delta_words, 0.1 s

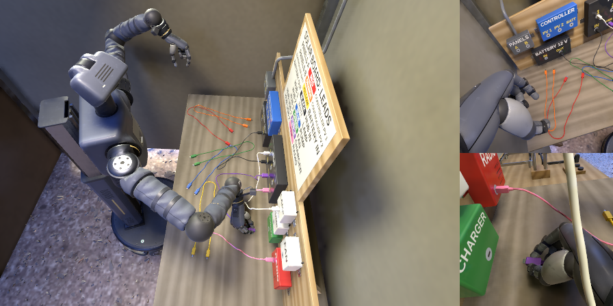R 149 1099 335, 61 76 -24, -37 1 -93, 0, tips 14 36 124, 18 58 126, 6 43 71, -10 41 63, -21 39 56. L -197 755 1024, 2 97 -26, -100 0 -6, 24, tips 16 -20 125, 15 -74 126, 6 -43 74, -10 -40 66, -22 -39 59. Base. Camera 1116, 4 83 56, 100 -5 0

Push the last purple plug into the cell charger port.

R right 4 up 16 near 2 ccw 5t506528487i504473486m501500498r500500498l501500499 L near 1 open 1t500500500i500500500m500500500r500500500l500500500 B500500500
